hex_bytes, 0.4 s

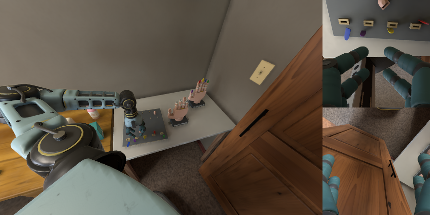R 365 47 67, 0 100 0, -78 0 63, 112, tips 19 -66 131, 19 66 131, -19 66 131, -19 -66 131. L -135 526 320, 4 99 -12, 97 -1 25, 20, tips 19 18 131, 19 -18 131, -19 -18 131, -19 18 131. Base. Head 39 46. Camera 651, 0 71 70, 100 0 0

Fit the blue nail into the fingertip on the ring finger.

800800800800800800000800800800800800800800800800800800800748520A26841914B53D1D800800800800800800800800800800800800800800800800800
